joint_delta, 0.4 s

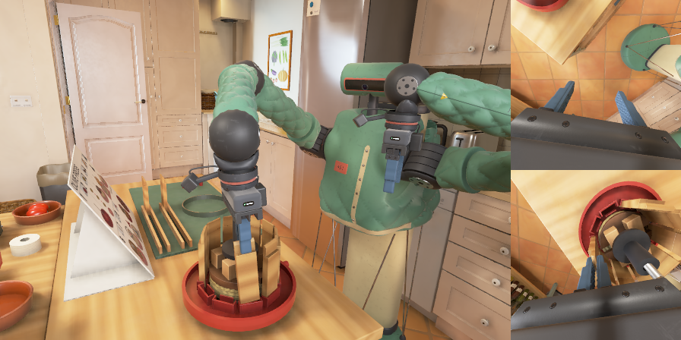R joints 121 -7 -123 63 -39 78 74, 835 250 176, -9 3 -100, -35 -94 0, 6. L joints 126 72 -94 132 118 -105 -7, 493 342 261, 0 0 -100, -94 -34 0, 76. Torso joints 545. Base. Camera 1150 674 476, -60 -75 -28, -79 62 2

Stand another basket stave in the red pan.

R513498488536477461523494 B500500500
